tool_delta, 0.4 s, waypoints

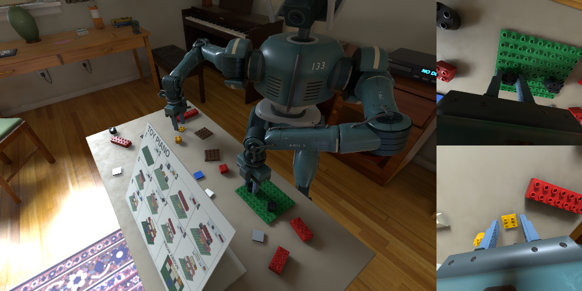R -205 604 836, 0 100 0, 40 0 92, 45. L 93 608 469, 0 100 0, 57 0 -82, 30. Base. Camera 633, -2 66 75, 100 4 0

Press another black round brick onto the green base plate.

R493499507500500502500 L500500500500500500515 B500500500
